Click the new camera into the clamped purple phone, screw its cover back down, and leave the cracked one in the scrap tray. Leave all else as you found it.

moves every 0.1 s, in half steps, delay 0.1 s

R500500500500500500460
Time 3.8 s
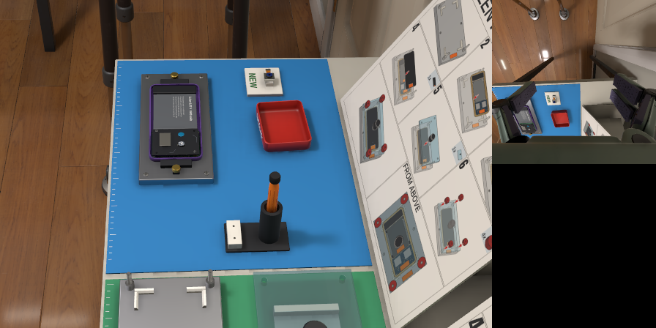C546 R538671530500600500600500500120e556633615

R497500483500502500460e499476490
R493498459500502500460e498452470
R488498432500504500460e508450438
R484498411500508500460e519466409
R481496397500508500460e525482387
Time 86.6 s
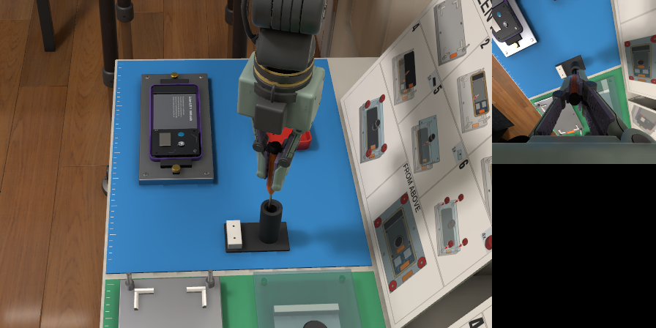C546 R517680417500600501594500467009e525636505

R499552499
R500542500
R500524500
R500508500500500500521
hold
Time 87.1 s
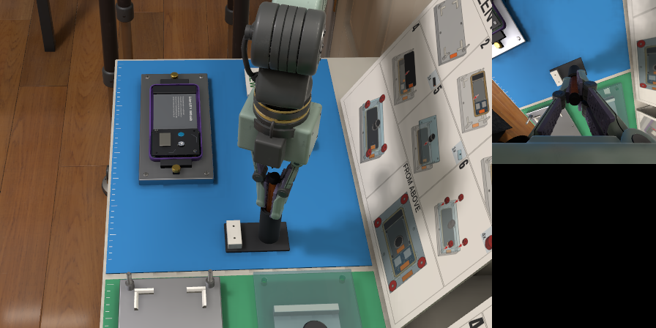C546 R517689417500600500594500467011e527640505

hold
hold
hold
hold
hold
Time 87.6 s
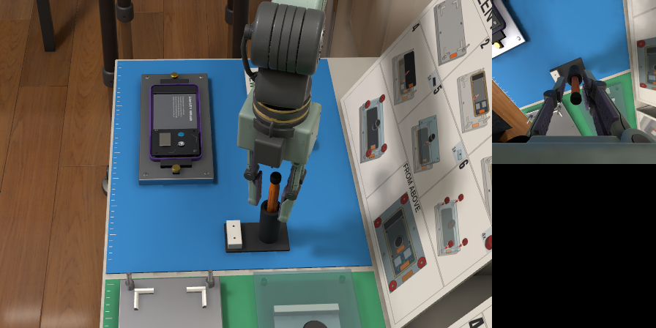C546 R517689417500600500594500467030e527640506

hold
hold
R500472500
R499444501500500500540
R489422514500496500540
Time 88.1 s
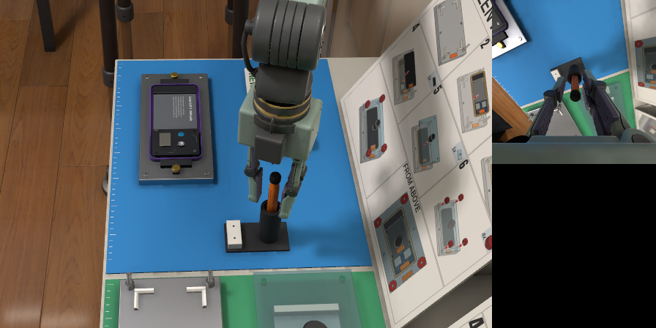C546 R516683417500600500594500467031e526637505

R475428531500490500540e511458520
R454456555500482500536
R438494577500476500500
R433518585501474501500
R431528587501474501500e550502546
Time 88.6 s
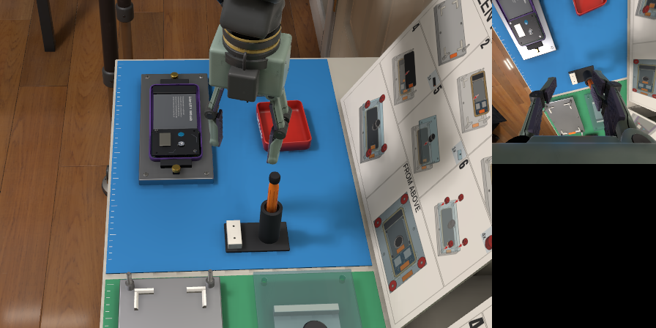C546 R504675432501600499598499483070e536632515

R436544582501476501500e540506536
R437560578501480501500e534514531
R443570570503482503500
R447568565503484503500
R457558555501486501500
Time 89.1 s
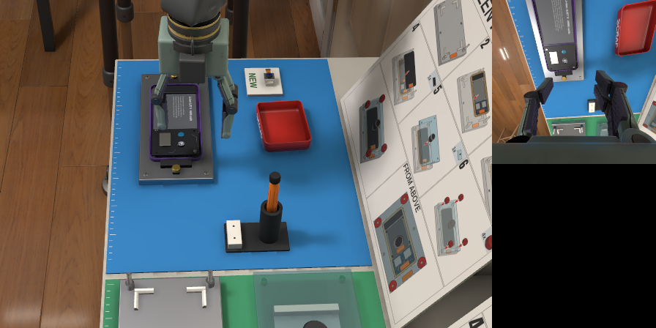C546 R489689451500600500600500500072e544636522

R468544541501490501500
R482526521501494501500
R493510507
R499500501
hold
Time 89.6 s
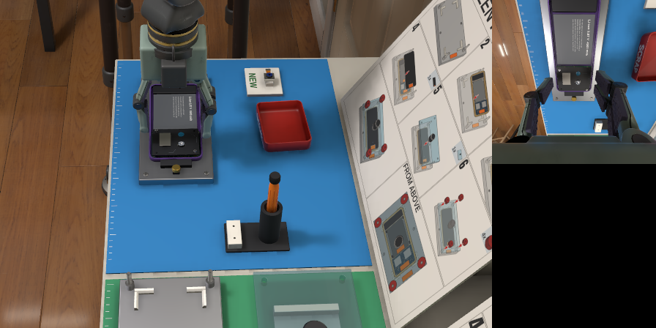C546 R485695457500600500600500505072e546638523

hold
hold
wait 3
R501518499
R501534499e501510499
R500534500
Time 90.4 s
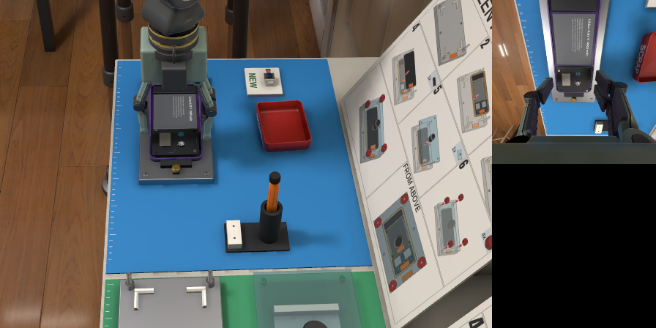C546 R485699456500600500600500505072e546640523

R499522501
R499512501
hold
hold
R501500499500500500490
hold
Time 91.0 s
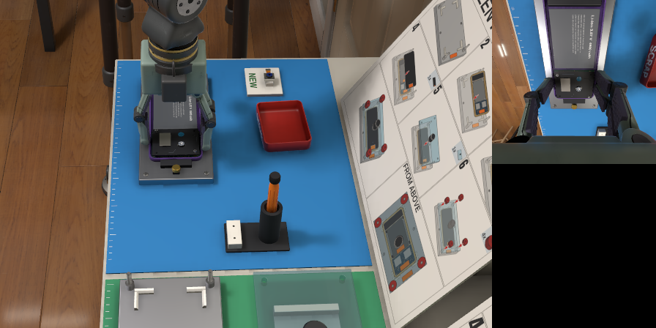C546 R484702457500600500600500505072e546641523

hold
R501502501
hold
R500502500500500500495
hold
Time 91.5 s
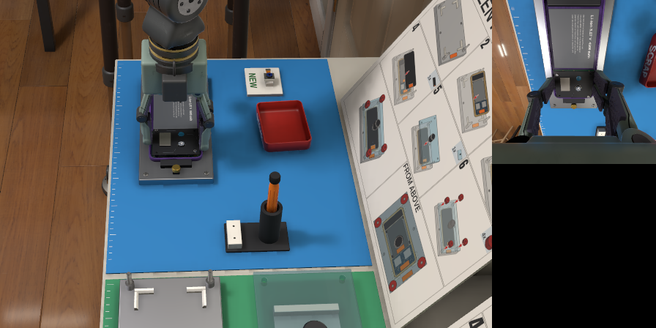C546 R485701456500600500600500505066e546641523

hold
R500500500
R500498500
hold
R500496500
R500496500
R500496500
R500496500
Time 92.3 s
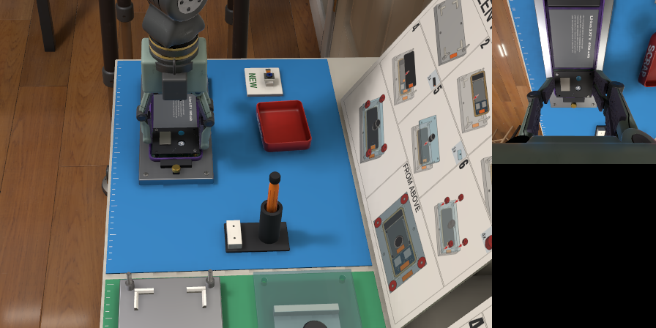C546 R485701457500600500600500505066e546641523

R500494500
R500492500
R500490500
R500488500
R500488500
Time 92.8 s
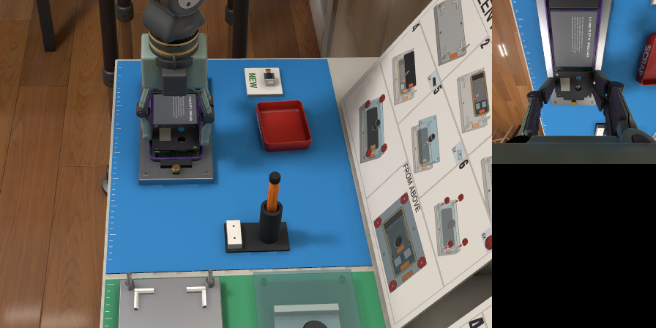C546 R485698456500600500600500505066e546640523

R500490500
R500492500
hold
hold
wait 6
R503500489500486500500
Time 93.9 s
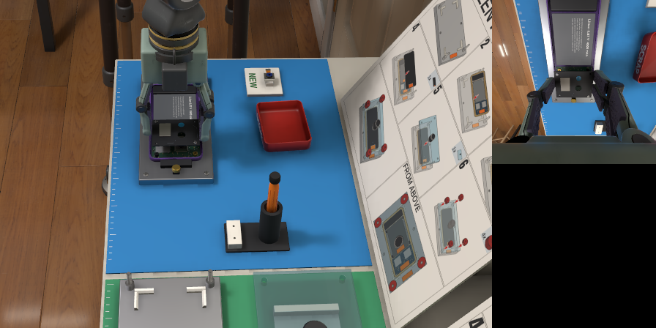C546 R485697456500600500600500505066e546639523

R507500476500470500500
R510500465500456500500e484490485
R512498456500446500500e481490482
R515498450499438499500e479490479
R515500448499434499500e477494478
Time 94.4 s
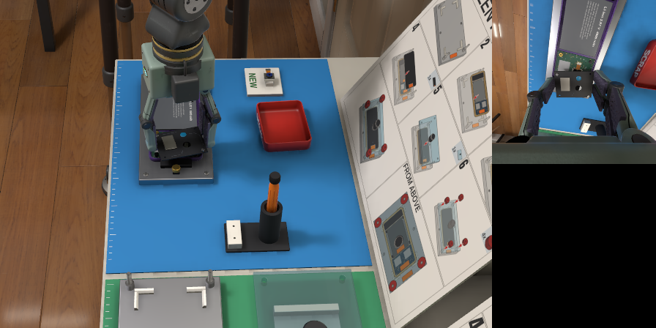C546 R487696448500600501592500539066e542638519

R517500446499434499500e476494476
R517500446500434500500e474500475
R515498448497434500500e473498473
R515500448497434500500e473498476
R515498448499434499500e472498478
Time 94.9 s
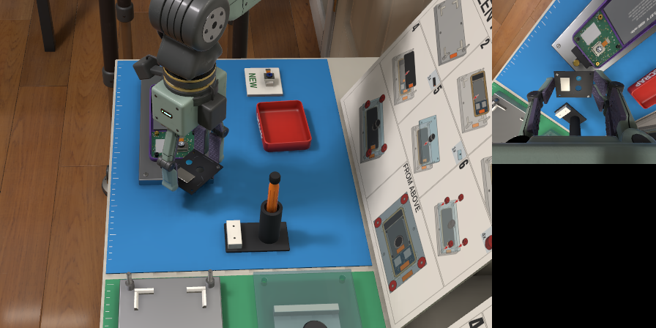C546 R491697435500600501553499584066e535637512

R518500448500436500500e467500473
R531504446499444499500
R545506443499452499500
R549510447497460500500
R542516457497470500500
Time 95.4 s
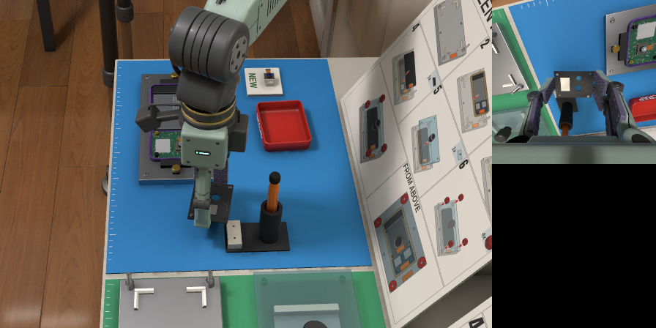C546 R499697420500600501505499600066e526639505

R524524476499484499500
R507526490
R500524497
R500516500
R501508501
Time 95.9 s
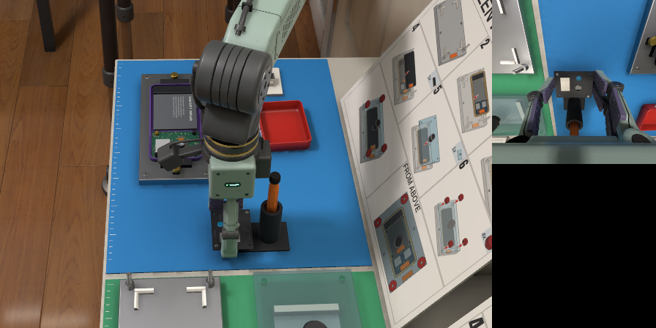C546 R503703416500600500495500600066e525643503

hold
hold
hold
R500502500500500500510
hold
hold
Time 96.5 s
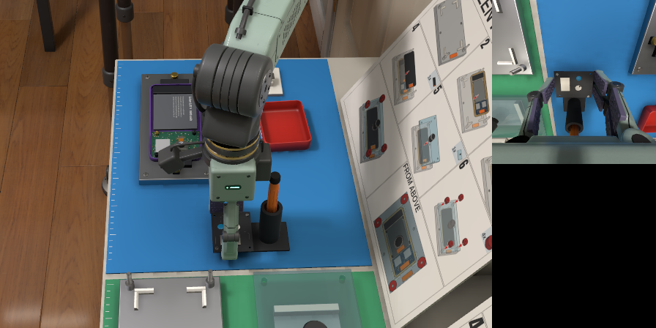C546 R503703416500600500495500600069e525643504

hold
hold
hold
R497478503
R496460507500506500500e501474504
R492454520500532500500e513468515
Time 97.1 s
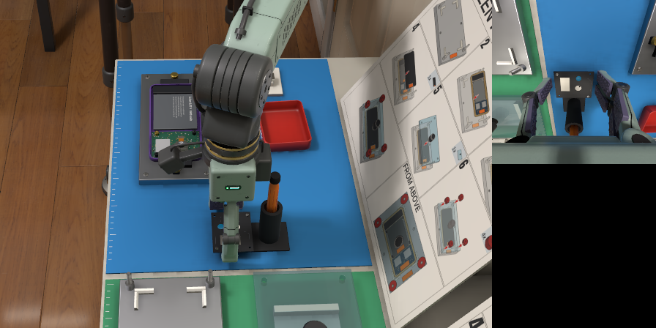C546 R503701416500600500495500600076e525641504

R488466533500564500460e524478521
R483478540500588500460e531488525
R482484541501602501460e528494522
R485492535501606501460e524500518
R486498531501610501460e520504514
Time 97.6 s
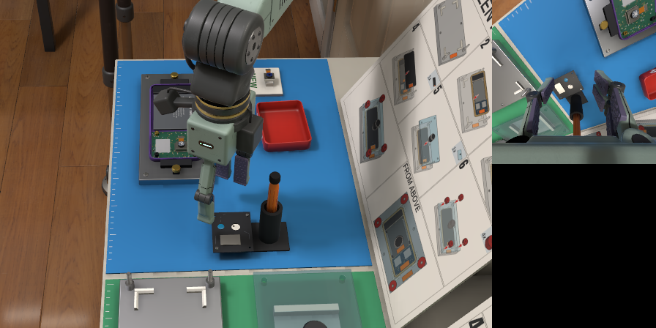C546 R499694425500600500558500581060e532637510

R487502527500610500461e517506511
R489502526500610500500e516510510
R487502527501610499500e516510513
R487502527501610499500e514508511
R487502527500610500500e516508513
